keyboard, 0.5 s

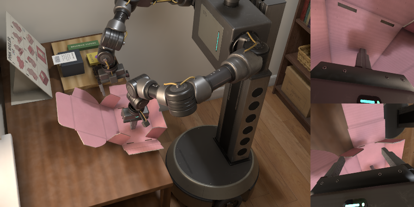R -156 1200 1365, 16 99 3, 96 -16 24, 110. L -79 1300 1230, -13 98 16, -94 -7 -32, 0. Base. Camera 2096, 1 69 73, 100 -2 0

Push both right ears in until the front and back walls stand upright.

R> d26 f4 w7
